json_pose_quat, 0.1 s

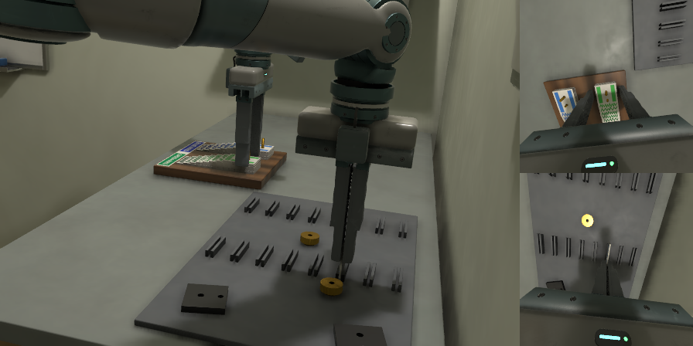R 612 -557 50, 0 1 -100, 81 -58 0, 2. L 629 -139 50, 0 0 -100, -57 -82 0, 63. Base. Camera 292 -1109 338, 33 89 -30, 94 -33 6
{"right": {"position": [0.612, -0.557, 0.050], "rotation": [0.002, -0.889, -0.458, -0.002], "gripper": 0.002}, "left": {"position": [0.629, -0.139, 0.050], "rotation": [0.002, -0.955, 0.298, 0.000], "gripper": 0.063}, "base": [0.000, 0.000, 0.000]}

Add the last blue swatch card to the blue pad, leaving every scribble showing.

{"right": {"position": [0.612, -0.557, 0.057], "rotation": [0.002, -0.889, -0.459, -0.003], "gripper": 0.000}, "left": {"position": [0.629, -0.138, 0.056]}}
